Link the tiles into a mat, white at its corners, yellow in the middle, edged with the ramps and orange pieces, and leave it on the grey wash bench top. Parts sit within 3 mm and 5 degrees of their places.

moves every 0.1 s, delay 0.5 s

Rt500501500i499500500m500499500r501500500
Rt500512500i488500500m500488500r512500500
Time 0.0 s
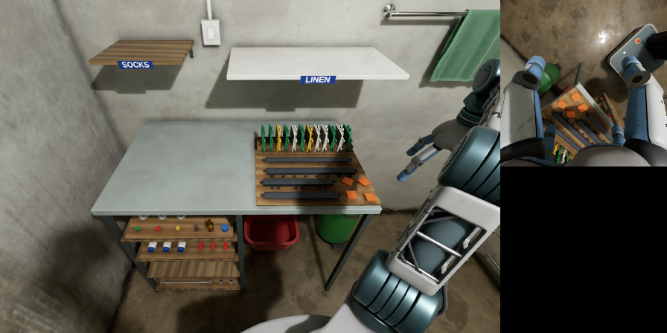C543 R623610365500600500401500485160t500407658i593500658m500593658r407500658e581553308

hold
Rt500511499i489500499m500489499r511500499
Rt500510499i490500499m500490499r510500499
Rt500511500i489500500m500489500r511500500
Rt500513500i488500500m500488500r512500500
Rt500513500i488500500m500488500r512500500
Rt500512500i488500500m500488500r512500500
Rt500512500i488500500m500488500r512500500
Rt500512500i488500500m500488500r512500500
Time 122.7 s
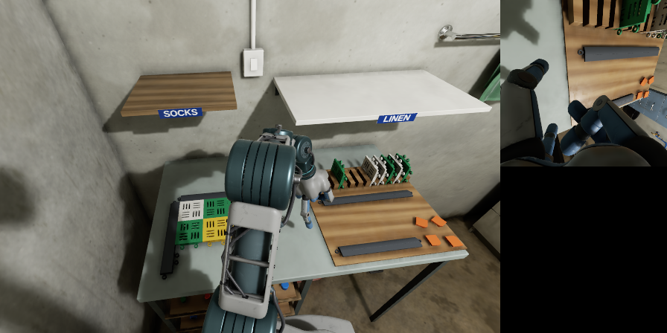C543 R561648372551586505568463437051t500413658i476500596m500483625r413500658e503560314

R555488505503499481500
R555488505503500481500
R556488507502500481500
R553489512502499482500
R546490518502499484500
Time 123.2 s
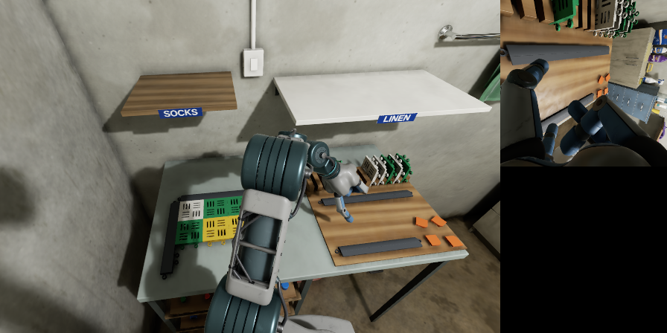C543 R590641375575565507553446435051t500413658i476500596m500483625r413500658e510564321

R536492527502499487500
R527496537502499490500
R517498546501500493500
R507501553501500496500
R500502557
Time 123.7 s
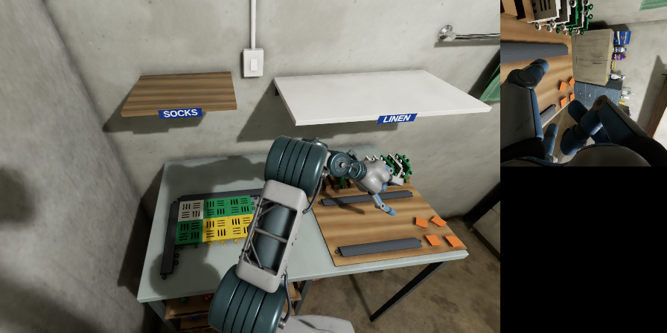C543 R618634379592539510534434433051t500413658i476500596m500483625r413500658e522573332

R497502556500499499500
R497502551
R498503543
R498502533
R498501524
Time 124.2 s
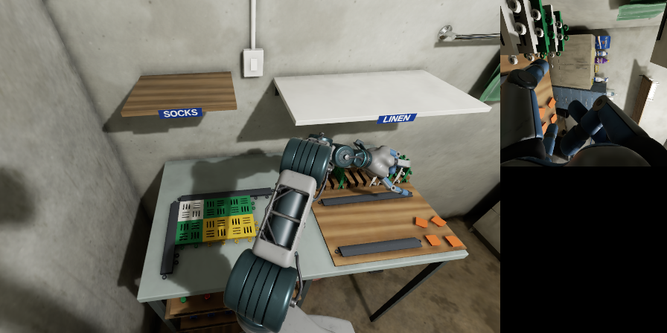C543 R628632401596526510526432431051t500413658i476500596m500483625r413500658e528587350

R499500514
R500500506
hold
hold
R502502501500500502500
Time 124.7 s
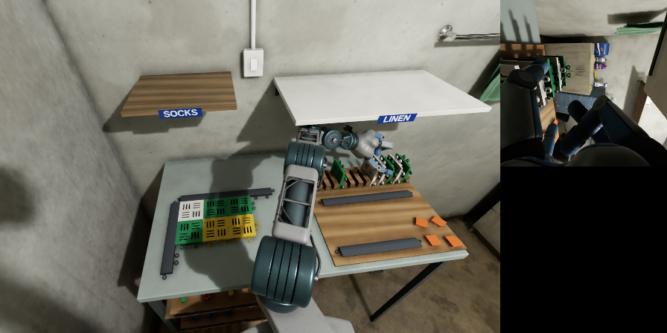C543 R627633423596526510526432432051t500413658i476500596m500483625r413500658e533600364

R504506501500500505500
R508510501499500508500
R509513502499499510500
R510514502499499511500
R509514502499500510500
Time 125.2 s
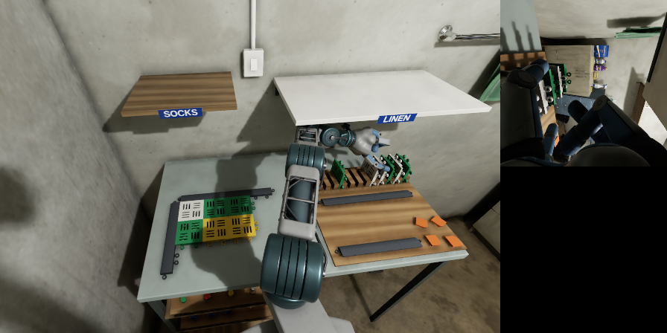C543 R627633426596526510526432432051t500413658i476500596m500483625r413500658e533601365

R508511502499500508500
R506508501500500506500
hold
hold
Rt500509500r503500500
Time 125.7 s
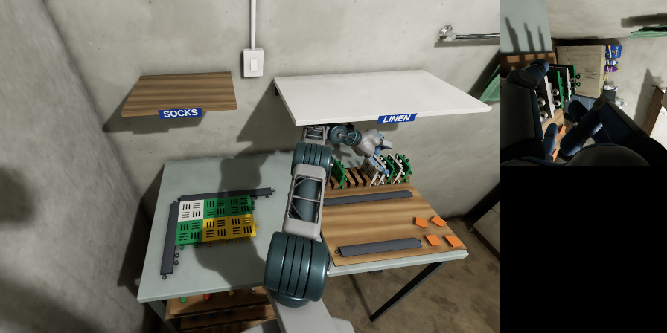C543 R631639426591541510536436433051t500413658i476500596m500483625r413500658e539600366

Rr515500503
R500500500t500510500r515500503
Rt500507500r515500503
Rt500505500r512500502
Rt500506499r513500501
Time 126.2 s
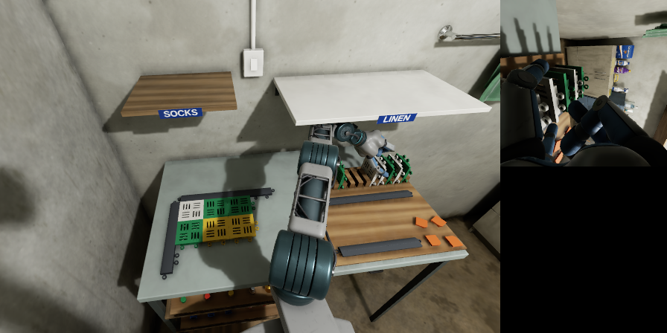C543 R632642427588547510541438433051t500413658i476500596m500483625r413500658e541600366

Rt500508499r516500501
Rt500510499r515500501
Rt500512501
Rt500513502
Rt500514503
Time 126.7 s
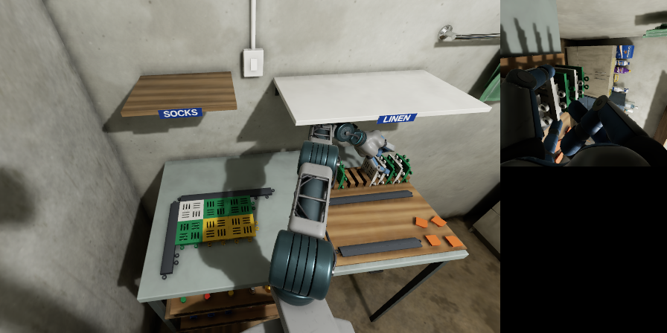C543 R632642427588547510541438433040t500425657i476500596m500483625r428500661e541600366

hold
hold
R497496499500499497500
R493492499500499494500
R487487499501500490500
R485484498501500488500
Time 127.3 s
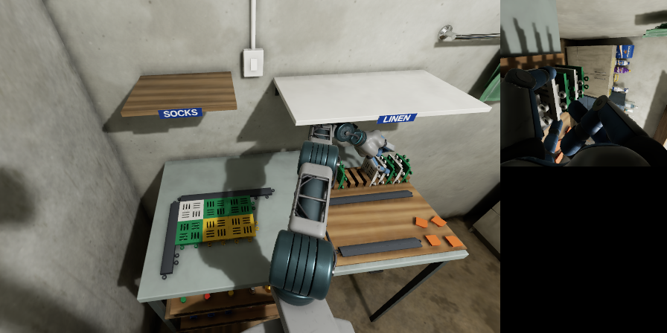C543 R632642427588547510540438433036t500428658i476500596m500483625r427500661e541600366

R486485497501500488500
R489487492502500490500
R494492484504500492500e485497488
R497494473505500494500
R499495461507500494500
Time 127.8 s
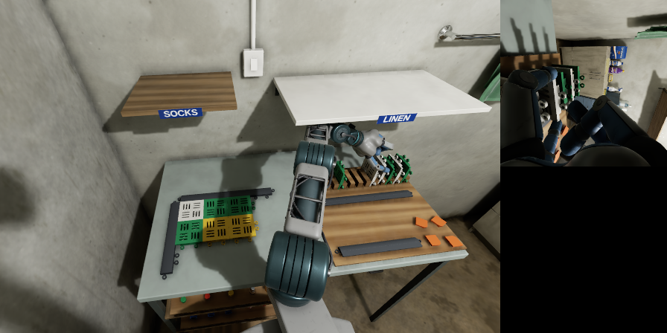C543 R629638426592538511535435433035t500429658i476500596m500483625r426500660e536599365

R500496451509500494500
R497497446508501495500
R492497447506501497500
R485500455501501502500
R478503463496501508500
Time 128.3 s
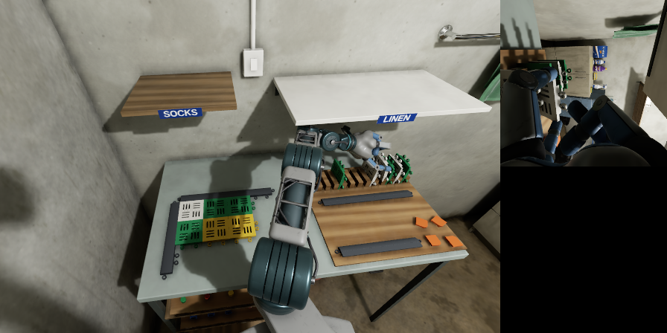C543 R625632418597522513525434429035t500429658i476500596m500483625r426500660e528595357

R470505469492501512500
R466506472490501515500
R462507472489501517500
R459507472489502518500
R454506474490502519500
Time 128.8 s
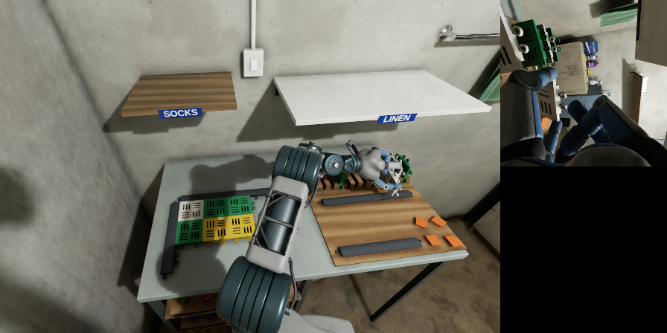C543 R620631393597518515523441423035t500429658i476500596m500483625r426500660e521583340

R450505477493503520500
R447503484499504520500
R445501491504505520500
R445500492506505520500
R445502489506505520500e484488467
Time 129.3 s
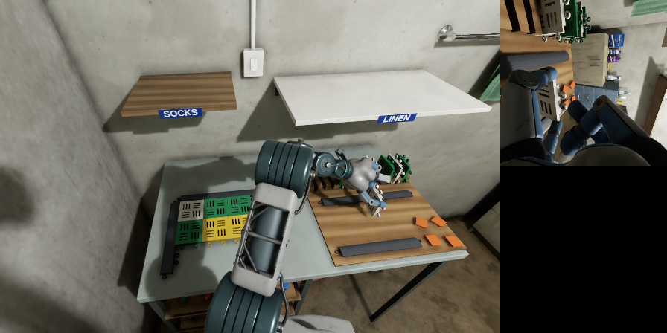C543 R601635378589545509539437433035t500429658i476500596m500483625r426500660e510569325

R446505483506503520500
R447507477504501520500
R450509472503500520500
R452511470502498520500
R454513467501497520500
